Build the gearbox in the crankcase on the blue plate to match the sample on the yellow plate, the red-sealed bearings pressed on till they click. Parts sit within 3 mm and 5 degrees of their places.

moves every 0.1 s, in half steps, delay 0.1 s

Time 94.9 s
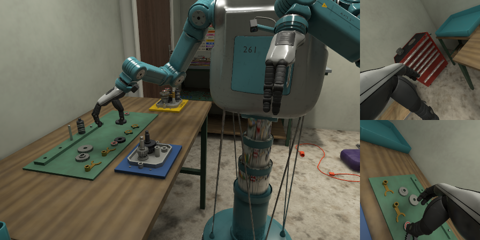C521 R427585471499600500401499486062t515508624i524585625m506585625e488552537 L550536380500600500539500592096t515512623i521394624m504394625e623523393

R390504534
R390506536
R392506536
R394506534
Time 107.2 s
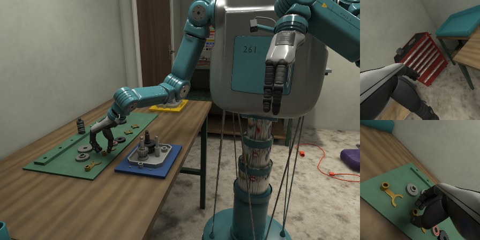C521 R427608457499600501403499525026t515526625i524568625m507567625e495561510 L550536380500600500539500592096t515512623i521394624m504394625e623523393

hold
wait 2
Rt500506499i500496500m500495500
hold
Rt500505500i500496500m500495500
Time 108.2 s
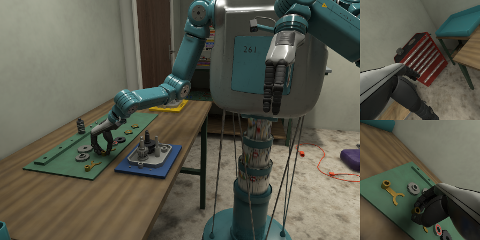C521 R427609457499600501403499525013t515532624i524561626m507559626e495561510 L550536380500600500539500592096t515512623i521394624m504394625e623523393

Rt501505498i500498499m500499499
Rt501509497i499497498m500497498
Rt501510497i499496499
R500490498t501510497i499494498m499495498
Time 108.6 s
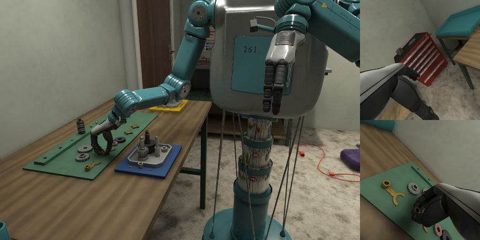C521 R427609457499600501403499525010t515534624i524561625m507558625e495561510 L550536380500600500539500592096t515512623i521394624m504394625e623523393

R500472500
R506456500500494500500
R518448500500486500500t501507498i499495499m500497499
R530446502500476500500t501506498i499496499m500498499e498496538
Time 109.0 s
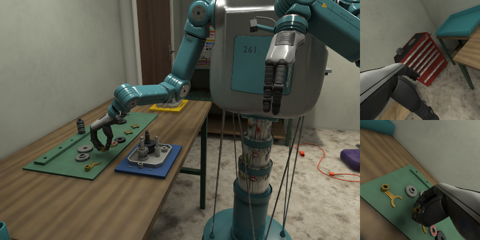C521 R429601457499600500402499520010t515534624i524561625m506557625e495561512 L550536379500600500539500592096t515512623i521394624m504394625e623523393

R540448502500470500500e500494548
R546454502500466500500t500507498
R548454502500464500500t500508498i499495499m500497499
R550456500500462498500t500509497i499494498
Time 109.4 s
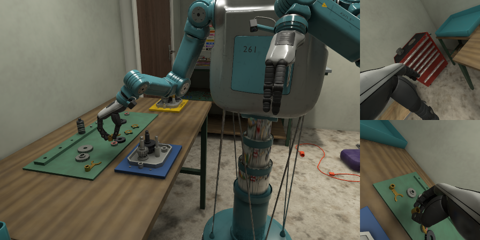C521 R438591457498600500400498497010t515534624i524561625m506558625e495560522 L550536380500600500539500592096t515512623i521394624m504394625e623523393

R554460498500462498500m500496498
R556468494500464500500t501509498
R560476492500464500500
R564484490500464498500
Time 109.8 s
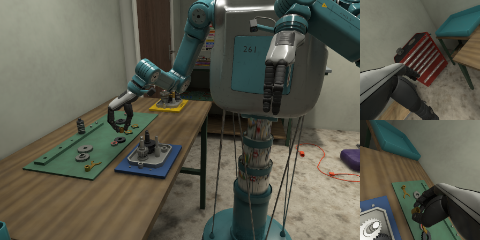C521 R450584456498600499404498470009t515534624i524560625m506557625e496558530 L550536380500600500539500592096t515512623i521394624m504394625e623523393

R564492488500464498500t501506498i499496499m500498499e500490532
R564498486500464500500
R564502486500464500500t501507498
R566502484500464498500t501506498
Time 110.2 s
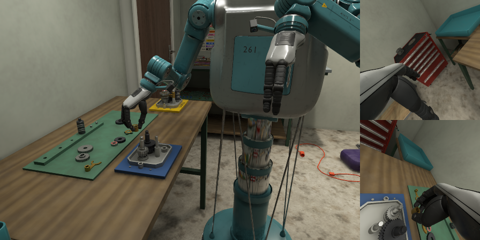C521 R463583454498600499415498447010t515534624i524561625m506558625e497556536 L550536380500600500539500592096t515512623i521394624m504394625e623523393

R566500484500464498500
R560502486500468500500
R552504488500474500500
R538506492500484498500
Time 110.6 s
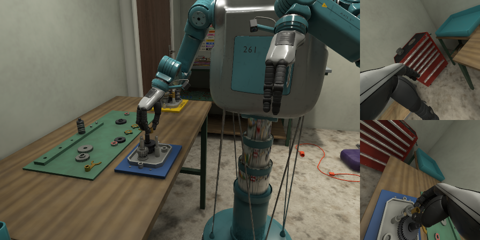C521 R476583451498600499430498429010t515534624i524560625m506558625e497555539 L550536380500600500539500592096t515512623i521394624m504394625e623523393

hold
hold
R500500500500500500500
hold
hold
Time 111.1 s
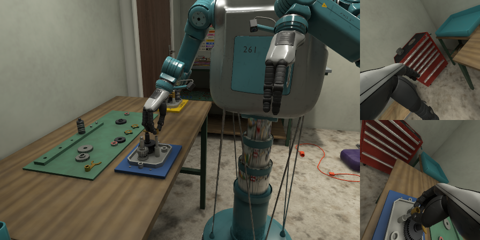C521 R478584450499600499432498427010t515534624i524560625m506558625e498555539 L550536380500600500539500592096t515512623i521394624m504394625e623523393

R502506500500494504500
R502512502500490508500
R500514502500492506500
R498512500
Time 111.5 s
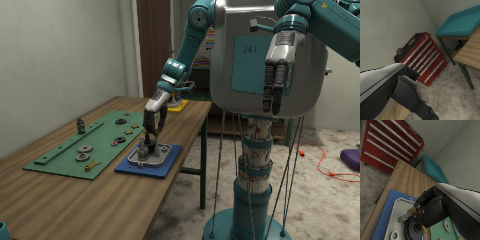C521 R478586450495600499436496424010t515534624i524560625m506558625e498554541 L550536380500600500539500592096t515512623i521394624m504394625e623523393

R500512500
R500512500
R500508500
hold
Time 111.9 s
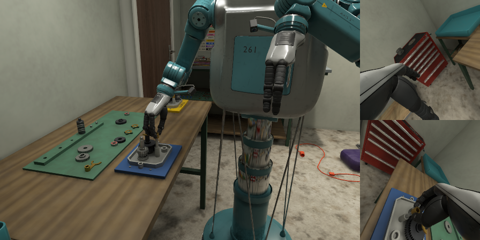C521 R478588450495600499436496424010t515534624i524560625m506558625e498554542 L550536380500600500539500592096t515512623i521394624m504394625e623523393

hold
hold
R500514500
R500528500
R500534500
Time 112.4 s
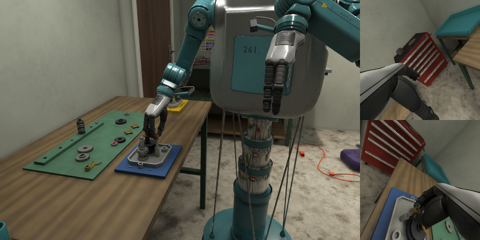C521 R478591450496600499436496424010t515534624i524560625m506558625e499554542 L550536380500600500539500592096t515512623i521394624m504394625e623523393

R500530500
R500522500
R500514500
R500510500
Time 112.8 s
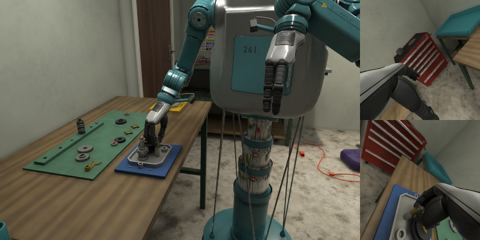C521 R478596450496600499436496424010t515534624i524560625m506558625e501555543 L550536380500600500539500592096t515512623i521394624m504394625e623523393

R500508500
hold
hold
hold
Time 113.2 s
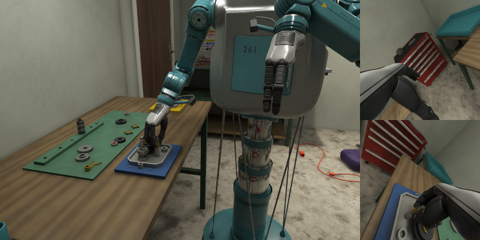C521 R478597450495600499436496424010t515534624i524560625m506558625e501555543 L550536380500600500539500592096t515512623i521394624m504394625e623523393

R500500500500498500500t500503499i499497499m500499500
Rt500499500i500499500m500499500
Ri500501500m500501500
R500496500t500499500i500502500m500502500e490496502
R500476500500498500500t500498500i500503500m500503500
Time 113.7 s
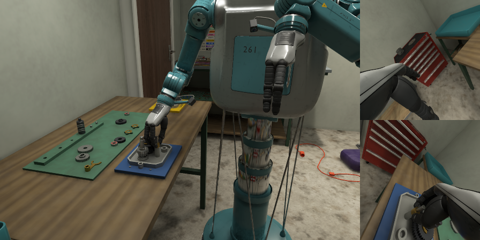C521 R478597450496600499436496423013t515532624i524561626m506558625e500554543 L550536380500600500539500592096t515512623i521394624m504394625e623523393

R500454500t500497500i500503500m500503500
R494440502500502500500t500492500i500508500m500510500
R482438504500504500500t501487500i500512500m500515500
R450458512500512500500t501483500i500516500m500518500
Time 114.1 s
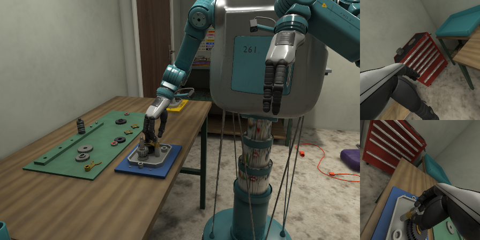C521 R477587451495600498436496423025t515526624i524568626m506566625e496553542 L550536380500600500539500592096t515512623i521394624m504394625e623523393

R418484520502520498500t500488500
R400500524502526498500m500507500
R394504522500526498500
R394512512500526500500
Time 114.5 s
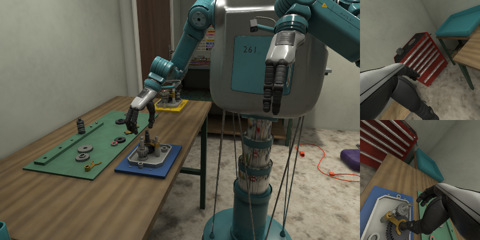C521 R460584455497600500426497433054t515513624i524581626m506581625e491551542 L550536380500600500539500592096t515512623i521394624m504394625e623523393

R396522502500526500500
R398530496500528500500
R398532494498528500500e472504458
R398532492498526500500
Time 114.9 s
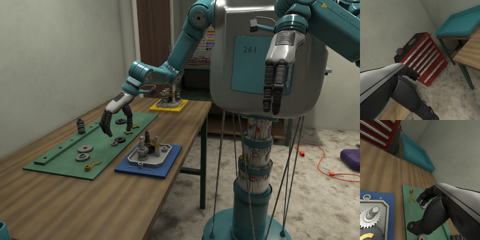C521 R439588455498600500414498449055t515512624i524581626m506582625e486552534 L550536380500600500539500592096t515512623i521394624m504394625e623523393

R398532492500526500500
R402532492500524500500
R410530492498522502500
R426526492498520502500
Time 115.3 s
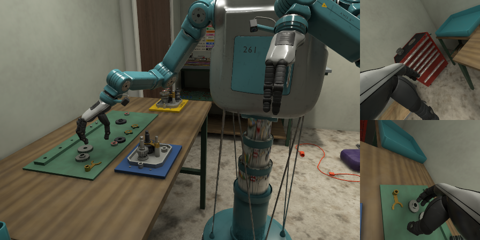C521 R418595453499600500406499465055t515512624i524582626m506582625e480552523 L550536380500600500539500592096t515512623i521394624m504394625e623523393

R446520494500514502500
R472510496500508502500
hold
R500500500500500500500
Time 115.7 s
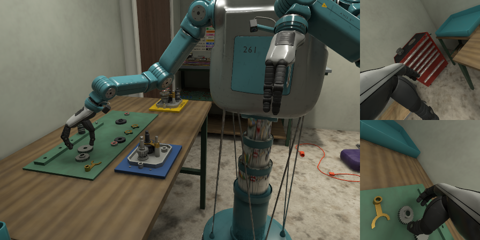C521 R408598452499600499404499473055t515512624i524582626m506582625e478551518 L550536379500600500539500592096t515512623i521394624m504394625e623523393

hold
hold
R502526492
R504548488
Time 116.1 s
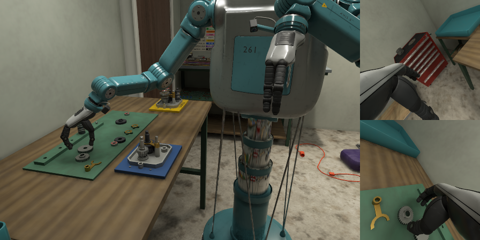C521 R408600452499600500404499473055t515512624i524582626m506582625e478552517 L550536380500600500539500592096t515512623i521394624m504394625e623523393

R504556490
R502544496
R500526500
hold
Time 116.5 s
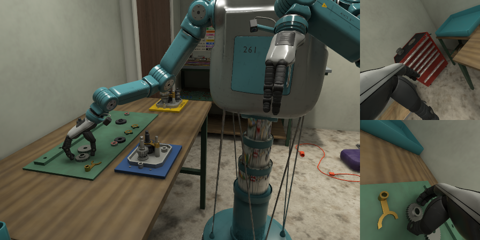C521 R409609451499600500404499473055t515512624i524582626m506582625e480553514 L550536380500600500539500592096t515512623i521394624m504394625e623523393

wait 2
Rt500506500i500495500m500495500
hold
Ri500495500m500495500
Rt500504500i500495500m500495500
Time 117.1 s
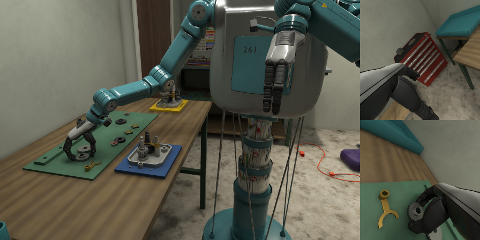C521 R409609451499600500404499473046t515517624i524577626m506578625e480553514 L550536380500600500539500592096t515512623i521394624m504394625e623523393

Rt500499500i500495500m500495500
Rt501500500i500499500m501500500
Rt501505499i499498499m500500499
Rt501511499i499497499m500498499
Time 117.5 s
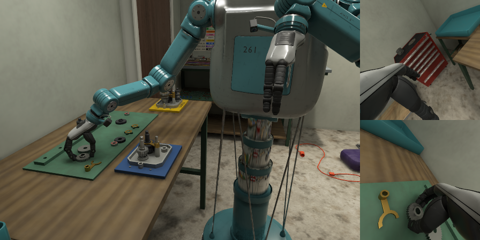C521 R409609451499600500404499473044t515516624i524575626m507575625e480553514 L550536380500600500539500592096t515512623i521394624m504394625e623523393

R500490500m500496499
R502470500i500495499
R514450500500502502500m500495499
R540442500500508500500
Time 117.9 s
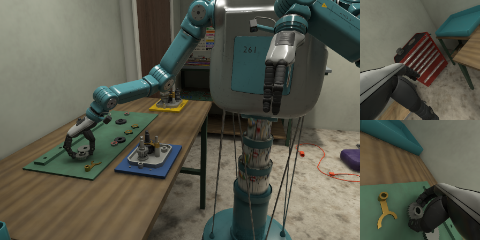C521 R410604451498600500404498473042t515518624i524575625m506575625e480553516 L550536380500600500539500592096t515512623i521394624m504394625e623523393

R568442500500514500500t500509499
R590444498500518500500
R602446498500520500500e540520508
R604446498502522498500
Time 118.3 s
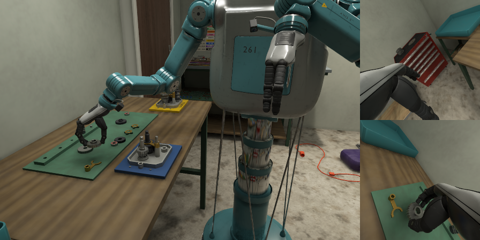C521 R427592451498600499401498485042t515518624i524575625m506575625e487557519 L550536380500600500539500592096t515512623i521394624m504394625e623523393

R606452498502522498500
R608462494500522498500
R608474488500520500500
R606486484502520500500
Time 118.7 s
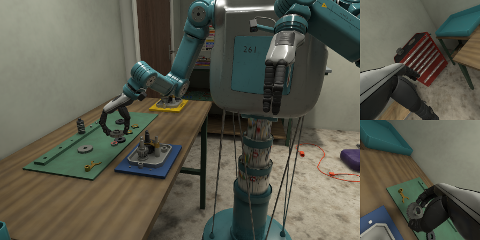C521 R449584450498600499400498500042t515518624i524575625m506575625e497562516 L550536380500600500539500592096t515512623i521394624m504394625e623523393

R594496482502516498500e542516472
R576504484500512498500
R550506490
hold
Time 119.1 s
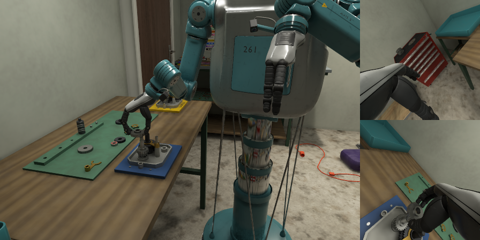C521 R465584447498600500400498509042t515518624i524575625m506575625e505564511 L550536380500600500539500592096t515512623i521394624m504394625e623523393

R506500498
hold
hold
R500502500
R500506500500502500500
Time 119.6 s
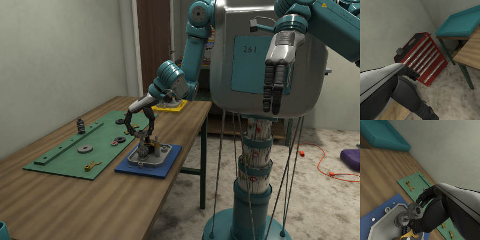C521 R465584447498600500400498509042t515518624i524575625m506575625e505564511 L550536380500600500539500592096t515512623i521394624m504394625e623523393

R500512500
R500516500
R500520500
R500520500
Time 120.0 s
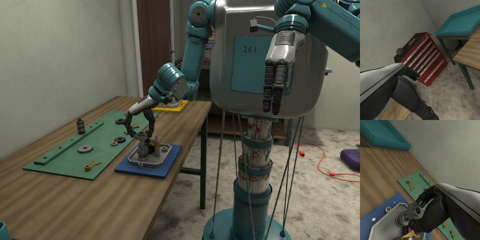C521 R465587447498600500400498510042t515518624i524575625m506575625e506564512 L550536380500600500539500592096t515512623i521394624m504394625e623523393

R500524500
R500528500
R500530500
R500530500
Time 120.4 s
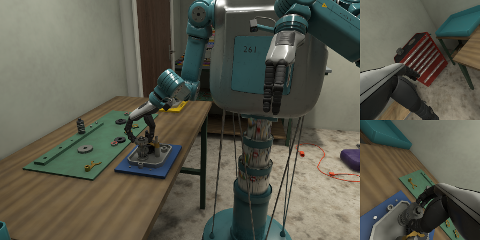C521 R465592447498600500400498510042t515518624i524575625m506575625e508565513 L550536380500600500539500592096t515512623i521394624m504394625e623523393

R500520500
hold
hold
R500500500500498500500t500507499i499497500m500497500
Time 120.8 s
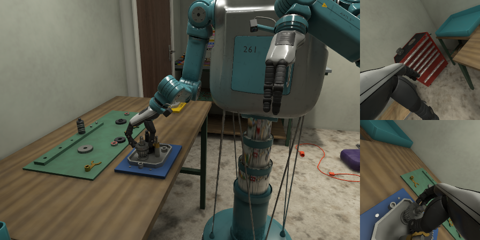C521 R465596447498600500400498510042t515518624i524575625m506575625e508565514 L550536380500600500539500592096t515512623i521394624m504394625e623523393

Rt500502500i500499500m500499500
Rt500499500i500501500m500501500
R500496500t500499500i500501500
R500474500t500498500i500502500m500502500
R496450500500498500500t500497500i500502500m500502500e480496490
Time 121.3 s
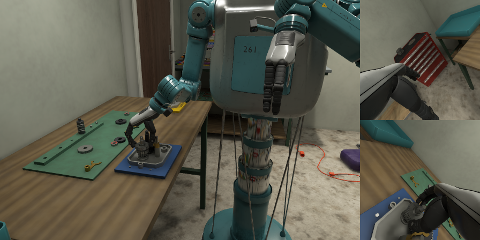C521 R465595447498600500400498509045t515516624i524576625m506576625e508565514 L550536380500600500539500592096t515512623i521394624m504394625e623523393

R482442504i500502500m500503500
R464448514502496500500i500502500
R440470536500494500500m500502500
R424494562500490500500
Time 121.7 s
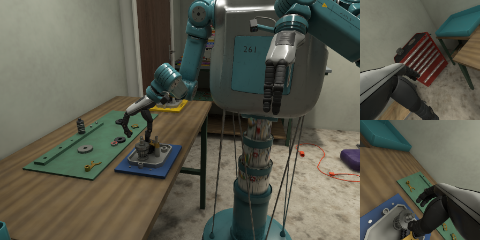C521 R460584449498600500400498506050t514514624i524579625m506579625e501563515 L550536379500600500539500592096t515512623i521394624m504394625e623523393

R432510588500488500500i499501500
R450514602500488500500t501500500
R462518610500490500500e510464616
R464518610500490500500
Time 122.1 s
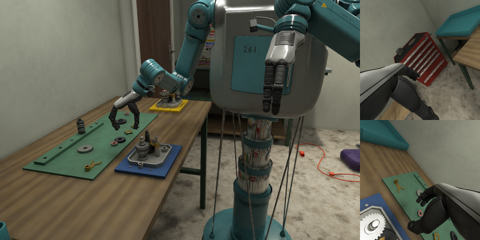C521 R447586467499600500400499498051t515514624i524580625m506580625e500558536 L550536380500600500539500592096t515512623i521394624m504394625e623523393

R464518610500490500500
R464518612500490502500
R466520612500490502500
R466520612500488500500
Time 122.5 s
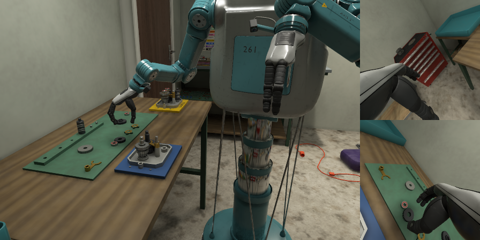C521 R440590490499600500400499491051t515514624i523580625m506580625e506547556 L550536380500600500539500592096t515512623i521394624m504394625e623523393

R464518610500488500500
R464518610500490500500e514436560
R464520610500490500500e510438552
R464518610502490502500e516458534
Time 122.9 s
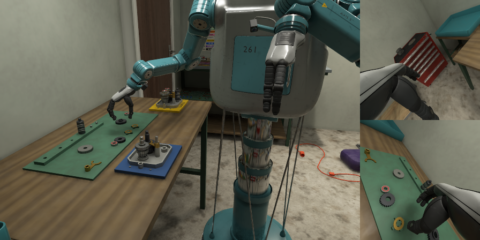C521 R432594513499600500402499483051t515514624i523580625m506580625e510534569 L550536380500600500539500592096t515512623i521394624m504394625e623523393

R464518608502490502500e522482516
R468518602500490500500e518498504
R474514584500492500500e510500502
R480510560500494500500e502500500
